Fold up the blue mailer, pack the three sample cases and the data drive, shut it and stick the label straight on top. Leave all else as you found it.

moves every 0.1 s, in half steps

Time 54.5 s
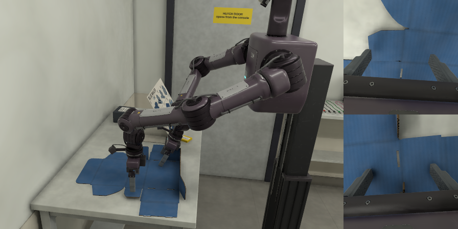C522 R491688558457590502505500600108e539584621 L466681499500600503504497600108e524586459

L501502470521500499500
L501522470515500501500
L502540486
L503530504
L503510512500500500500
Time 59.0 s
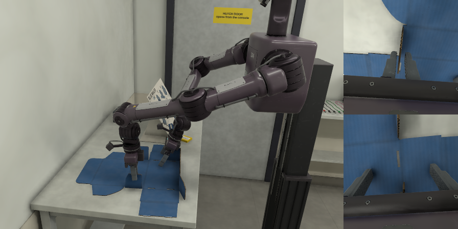C522 R491688558457590502505500600108e539584621 L466677500509600500504500600014e521582469

hold
L503500499500500500486
hold
hold
hold
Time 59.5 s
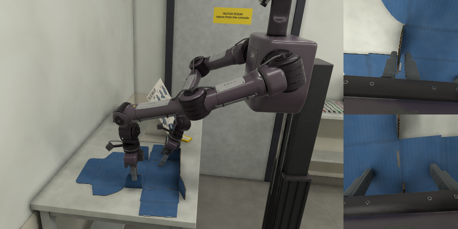C522 R491688558457590502505500600108e539584621 L466677500509600500504500600014e521582470

hold
hold
hold
hold
R507518499 L506498496500500509500
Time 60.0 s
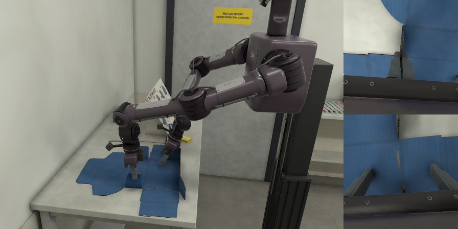C522 R491688558457590502505500600108e539584621 L466677501509600500504500600002e521582470

R507520499 L509496495499500520500
L512498494500500527500
L513502495500500533500
L515504496500500538500
L518506495500500538500
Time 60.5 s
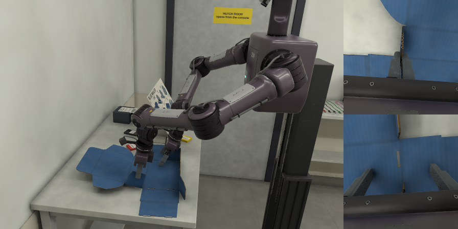C522 R491688558457590502505500600108e539584620 L469676500479598501504500600002e527587445

L520506496500500538500
L521506497500500538500
L526508497500500529500e525504457
L533512496501498512500e514500476
L539514497
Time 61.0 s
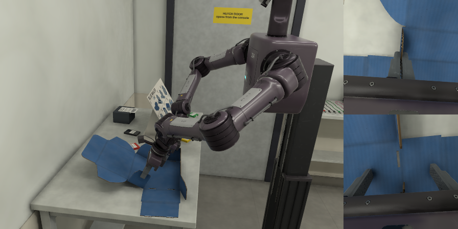C522 R491688558457590502504500600108e539584621 L474675500454589502502499600002e535588431

R506522501 L545518499
L550524502
L552530503
L552538503
L547544503
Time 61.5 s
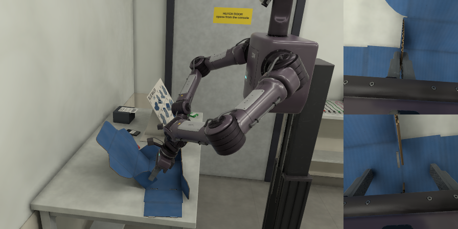C522 R491688558456590501503500600108e539584620 L483677499453588501501499600003e538590428

L539550503498506490500
L532554502
L523550502
L511536501
hold
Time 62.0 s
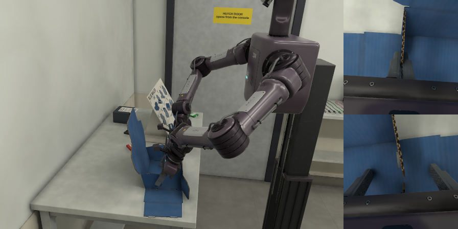C522 R491688558456590501503500600108e539584620 L489683499454589501502500600002e540592428

L499520502
hold
L502518501500502496500
L509520500499498497500
L515524501499496497500
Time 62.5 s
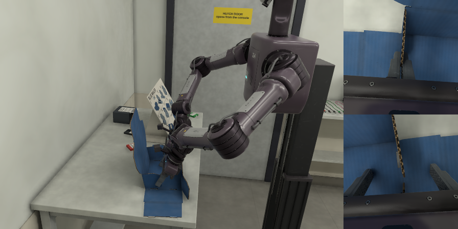C522 R491688558456590502503500600108e539584620 L489684499453588500501500600002e540592428

L518532500501498494500
L516532499
L512526499500500491500
hold
hold
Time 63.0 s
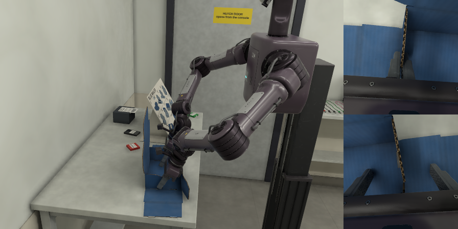C522 R491688558456590502504500600108e539584620 L491687499454589500499500600002e541594428

R507510503499496502460
R510500503501492503460
R510498503501494503460
hold
R504502500499500502460
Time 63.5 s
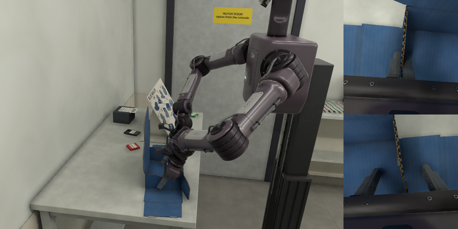C522 R493688558456590500500500600073e540583622 L491687499454589500500500600002e541594428

R503504499500500500460
R503504499500500500460
R503504499500500500460
R503504499500500500464
hold
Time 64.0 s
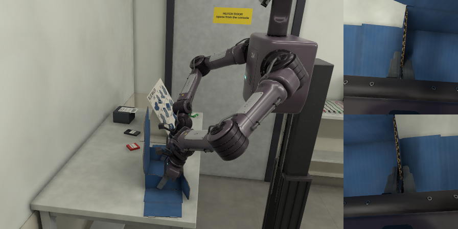C522 R492688558456590500500500600003e540583622 L491687499454589500500500600002e541594428

R504504502
L504514497500500496522
Le494500508
hold
hold
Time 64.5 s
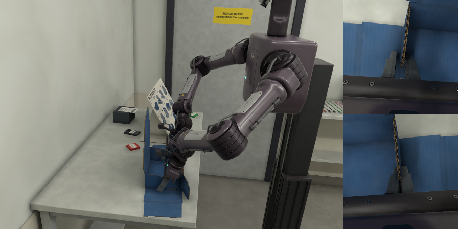C522 R492688558456590500500500600003e540583622 L491688499455589500499500600023e541594428

hold
L503502504
L503494504
R504510502 L503458504
R502514501 L502416501500500500532e498482486
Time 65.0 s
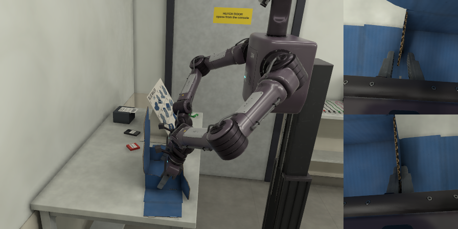C522 R492688558455590500500500600003e540583622 L492682499456590500500500600024e541593427

R504516502 L507400499499500497500e494480488
L515408496499500493500e492484494
L547442485500500482500e499490493
L584476474500500469500e504490487
L601494469500500462500e499474484
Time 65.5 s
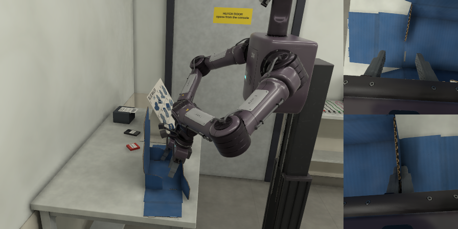C522 R492688558456590500500500600003e540583622 L505665495471596501500499600056e541588423

L606500469500500462500e492458480
L607508467499500462500e492454480
L599518470499500464500e496462485
L565544480501500476500e503490495
L528570492499500488500e504518506
